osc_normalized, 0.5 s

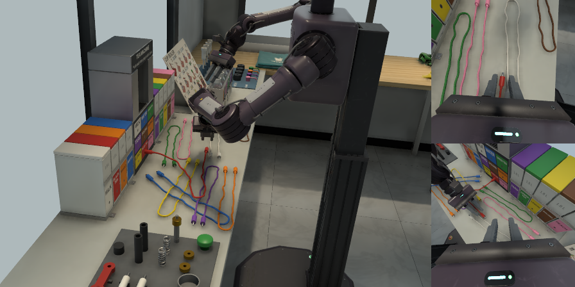R 441 -301 1025, 43 51 -75, 77 -64 0, 24. L 417 -126 838, 6 -57 -82, -99 -10 0, 24. Base. Camera 200 1526 1620, 10 -89 -44, -99 -13 5

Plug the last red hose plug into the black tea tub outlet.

[0.000, 0.000, 0.000, 0.000, 0.000, 0.000, 0.57, -0.003, -0.003, -0.026, 0.005, 0.004, -0.029, 0.56, 0.000, 0.000, 0.000]
